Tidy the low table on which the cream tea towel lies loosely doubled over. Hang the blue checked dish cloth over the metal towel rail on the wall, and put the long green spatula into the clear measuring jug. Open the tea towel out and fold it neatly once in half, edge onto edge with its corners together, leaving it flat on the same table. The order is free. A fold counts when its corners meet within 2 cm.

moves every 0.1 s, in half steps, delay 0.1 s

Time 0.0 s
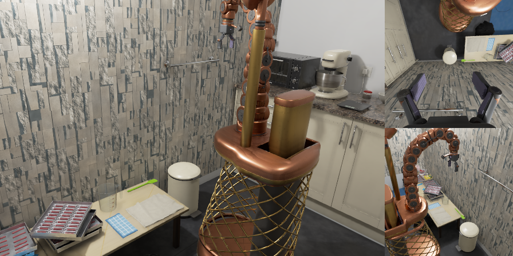C522 R555555711500600500428500431096e580497659

hold
R500502500
R500508500e500508500
R500516500e500518500
R500526500e500526500
R500532500e500534500
R500540502e500540500
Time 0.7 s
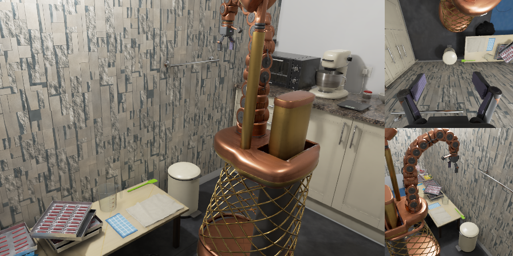C522 R555560711500600500428500431096e580502659

R500546502e500542500
R500552500e502544500
R500550500e502544500
R500542500e500542500
R500538500e500542500
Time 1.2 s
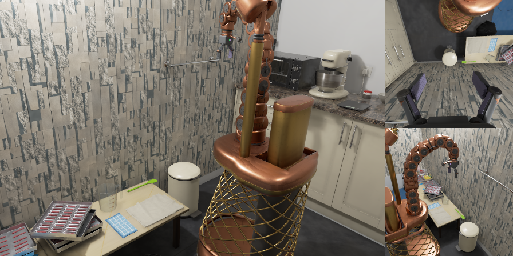C522 R555573711500600500428500431096e580514659

R500544500e500544500
R500544502e500544500
R500542500e500542500
R500538500e500542500
R500542500e500542500
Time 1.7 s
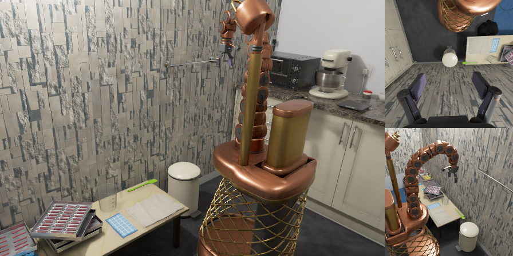C522 R555584711500600500428500431096e580525659

R500542500e498542500
R500544500e500542500
R500542500e500542500
R500540500e500542500
R500542500e500542500
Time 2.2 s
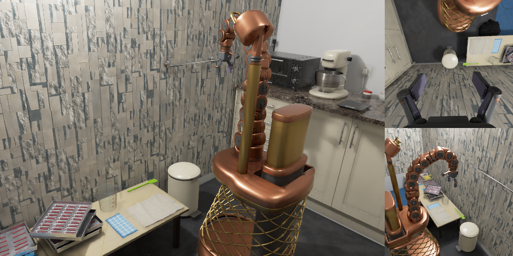C522 R555595711500600500428500431096e580537659

R500542500e500542500
R500540500e500542500
R500542500e500542500
R500544502e500542500
R500540502e500542500
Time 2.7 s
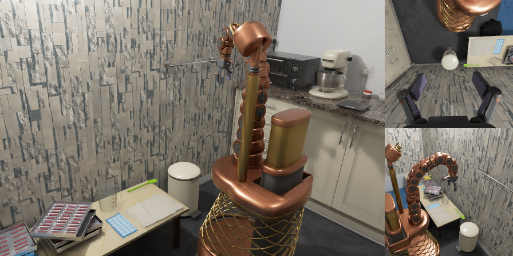C522 R555606711500600500428500431096e580548659

R500540500e500542500
R500542500e500542500
R500540500e500542500
R500540500e500542500
R500544500e500544500
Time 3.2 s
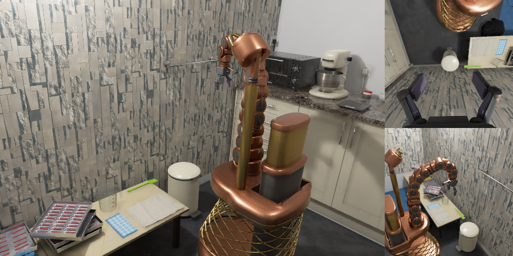C522 R555617711500600500428500431096e580559659

R500546500e500544500
R500544500e500542500
R500540500e500540500
R500536500e498540500
R500530500e498540500
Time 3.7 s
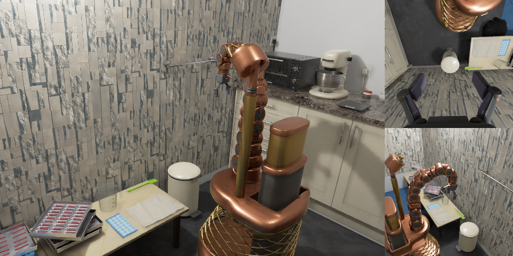C522 R555628711500600500428500431096e580570659

R500524500e498532500
R500516500e498520500
hold
hold
hold
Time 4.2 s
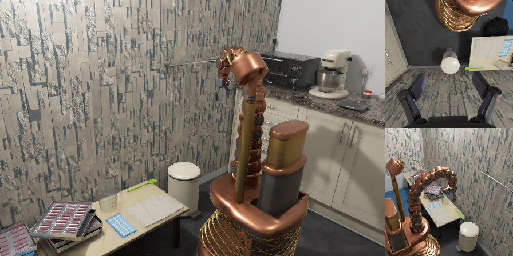C522 R555633711500600500428500431096e580575659

R484520499498506500500
R465538497498512500494
R444558497498520500500
R434570495498526502491
R427580495496528503500
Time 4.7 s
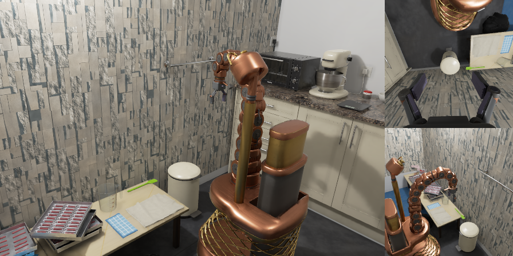C522 R546642710500600499421499439088e573578661

R425578495496528503496
R423580495496528503500
R425580495496528503496
R423578495497528505500
R425580495496528503496
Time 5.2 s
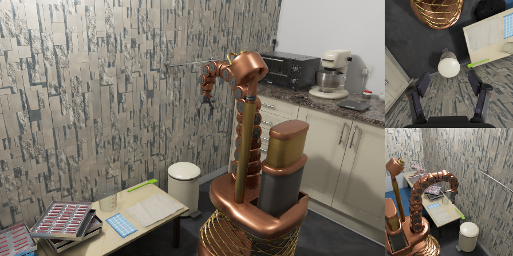C522 R527663709499600495408497461080e557585665

R425580495496528503500
R423580495499528504495
R423578495499528504500
R423580495496528503495
R423580495496528503500
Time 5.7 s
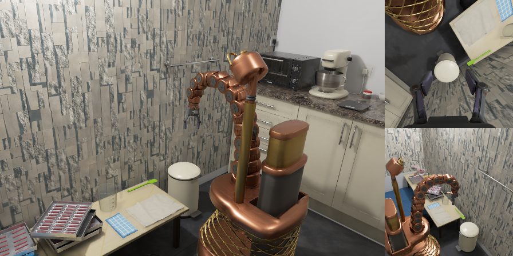C522 R507684707496600492401495485071e540596671

R423578495499528504496
R425580495499528504500
R425580495496528503496
R423580495496528503500
R423582495496528503496
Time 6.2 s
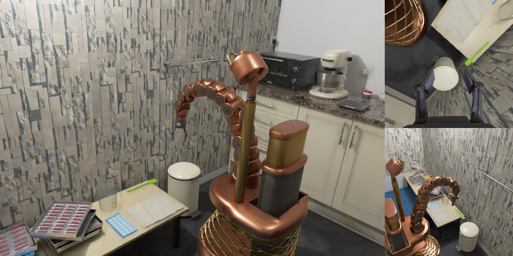C522 R487706705493599490401494511061e522611676

R423578495497528505500
R422578496497528505496
R423578495499528504500
R425582495499528504495
R424578497497528505500
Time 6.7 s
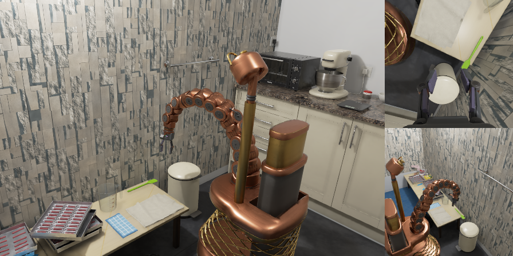C522 R467727703490599489407494535053e507628680

R422580498497528505495
R423578495497528505500
R425580495496528503497
R424580499497526505500
R427584503499524504500
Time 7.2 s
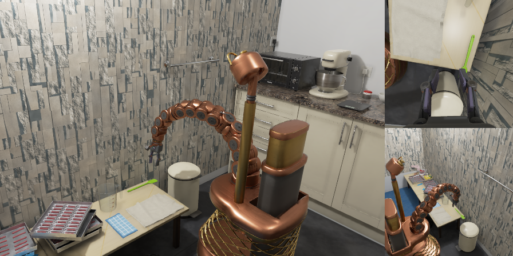C522 R447748702486598489419495558044e494650686

R430586506499520504500
R430586508499518504497
R433588512499514504500e460600523
R435588513499510504500e458600513
R444586518501508504500
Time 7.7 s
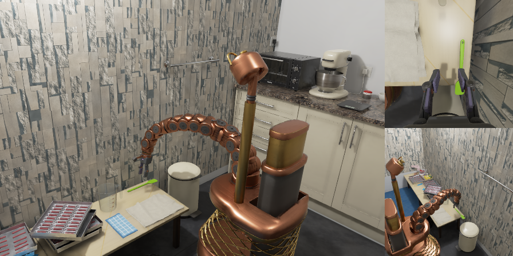C522 R429771703484598489429496570041e483677692

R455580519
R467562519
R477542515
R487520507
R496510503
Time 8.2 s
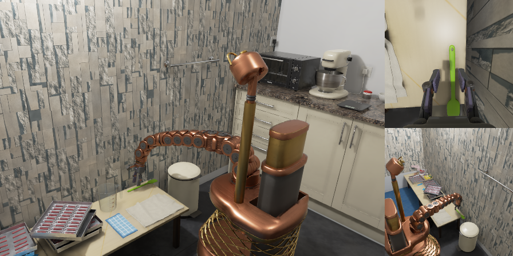C522 R420788707483598489430495572041e479698693

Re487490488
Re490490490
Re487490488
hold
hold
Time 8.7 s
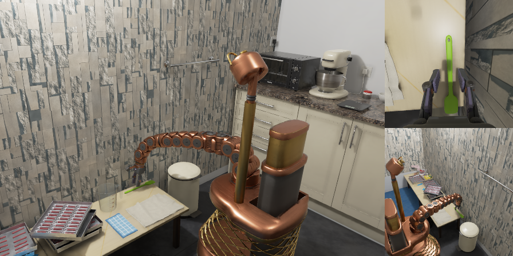C522 R419788707481598490430494572041e478696692

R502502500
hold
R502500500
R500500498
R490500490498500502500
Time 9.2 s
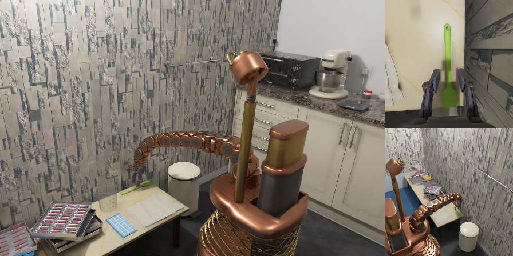C522 R419788707482598490431494572041e478696692

R479502478495500505500
R471502467491500508500
R468502464491498508500
R469498470493498507500
R477498478495498507500
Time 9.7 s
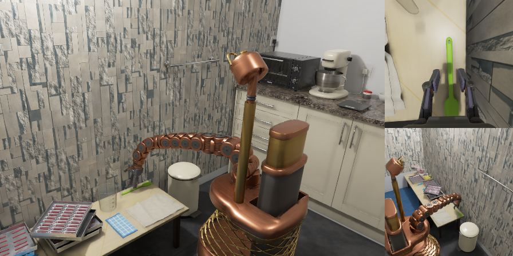C522 R413788700477596484430495572041e476700690

R487498488497500505500
R497500496
hold
hold
hold
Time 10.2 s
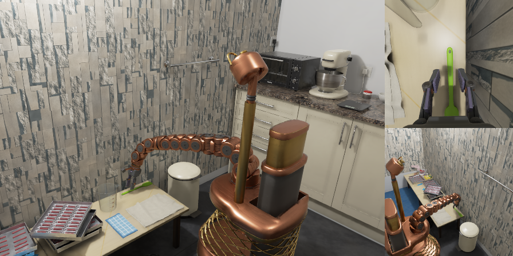C522 R411788698475595483430495572041e476700690

R498500498498500502500
R495500497
R496500499498500502500
hold
hold
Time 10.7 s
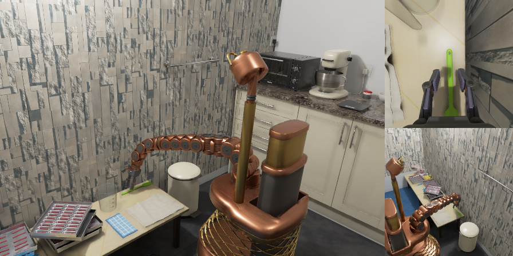C522 R410788698473595482431494572041e477701690

hold
R498514502
R495528505
R497534505
R495528503
R498526500
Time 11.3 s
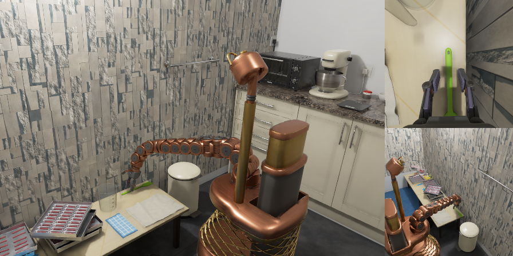C522 R410793699473595482430494572041e477710690

R500526500e496534493
R502516502
R502512502500500500500
hold
hold
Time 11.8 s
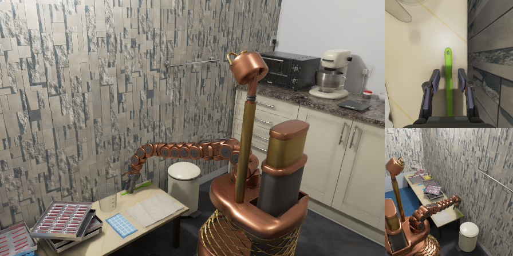C522 R410796698474595480430495572041e477714689

hold
R501506504
R499502504502500502460
R499500504502500502460
hold
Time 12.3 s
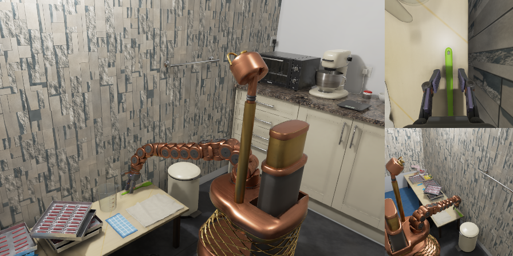C522 R410796698474595480430496572039e477714689

hold
hold
hold
hold
hold
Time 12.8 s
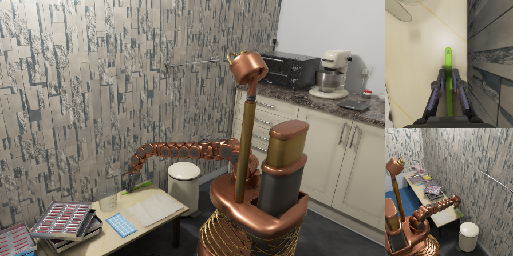C522 R410796699474595481430495572015e477713689

hold
hold
R502478500
R503450495498500502500
R502424491493502507500
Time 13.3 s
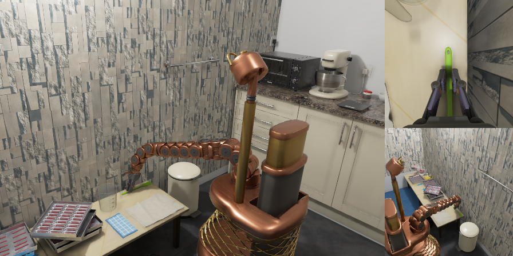C522 R410793699473594481430494572013e476705690

R501414485488502513500
R502406481485502517500
R501396477482502520500
R496390472479502525500
R491386467477502527500
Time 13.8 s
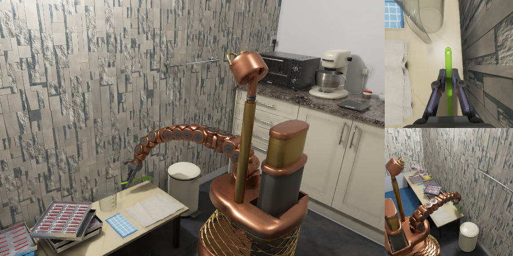C522 R410769694459587471433493574013e483678693

R484388462475502528500
R477392456475502528500
R469394449475502530500
R462400445475502530500
R457404439475502530500
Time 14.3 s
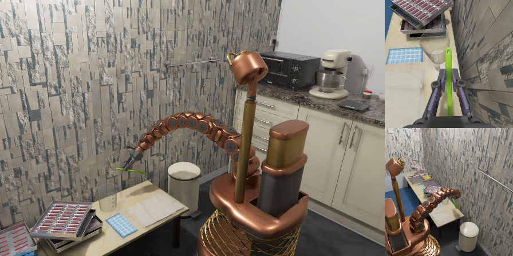C522 R406741682438566457438493578013e488662692

R452414436475502530500
R449426433474502532500
R445438432474504532500
R441448432474504532500
R439460431476504532500
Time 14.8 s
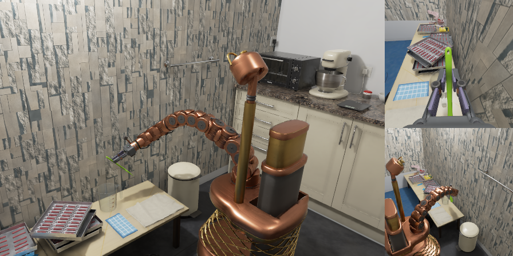C522 R393721665423535446441495581013e485662684

R441468431476504532500
R443472432475504530500
R450476445479504527500
R463484459486504519500
R478492472490502512500
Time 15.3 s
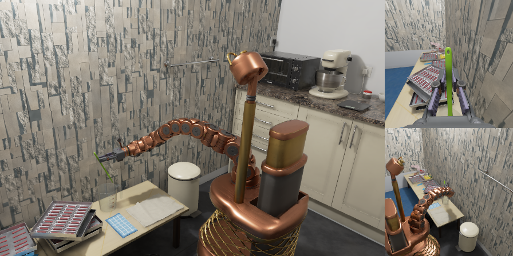C522 R378713648417504445445498583013e477675672

hold
R498498498
hold
hold
hold
R500520500
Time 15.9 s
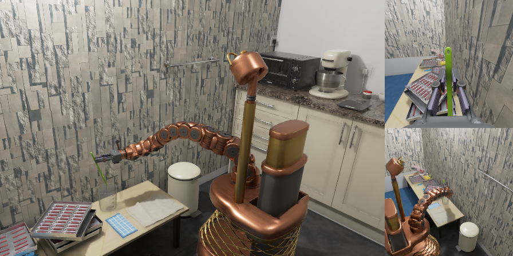C522 R376712645416499445445498584013e476677671

R502544500502500498500
R502568502503500495500
R502584502505500493500
R502594502505500493500
R502592500505500493500
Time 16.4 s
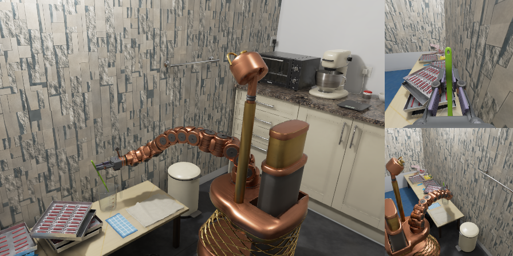C522 R377730646417504445445498583013e474690671

R502588500505500493500
R500578500505502493500
R498560500505502493500
R498550498505500493500
R497540496505500493500
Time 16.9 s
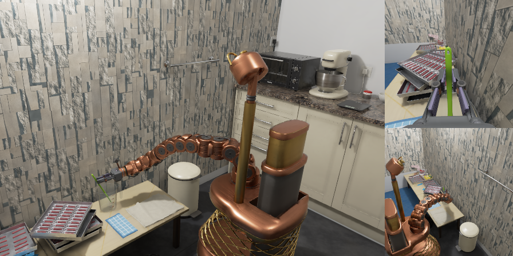C522 R376749646417512445445498583013e473703670

R495534495505500493500
R493532495505500495500
R495528497505500495527
R498520498
hold
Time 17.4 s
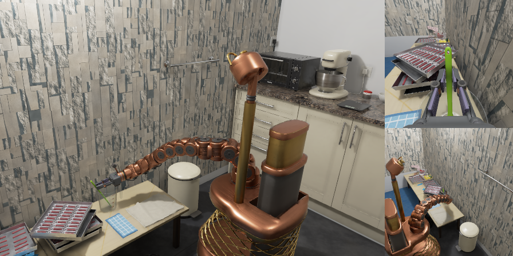C522 R375757644418518446444497583021e472708668

hold
hold
hold
hold
hold
R519490512
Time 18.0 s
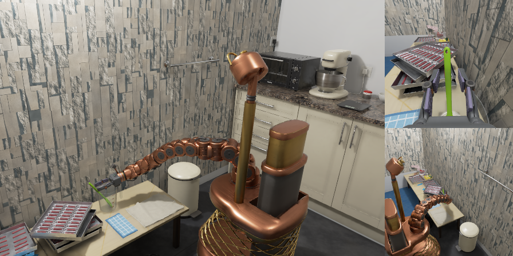C522 R375757644418518446444497583041e472708668

R542480524502500500500
R560474533508492500500
R569474529517484503500
R562482524523478503500
R547492509527472503500
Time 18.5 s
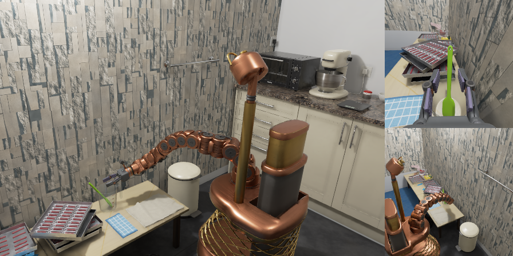C522 R389752651422523442438488578041e478695678

R537498503529470504500
R537500503529472504500
R540502504527474505500
R540502504527472505500
R538502505529472504500
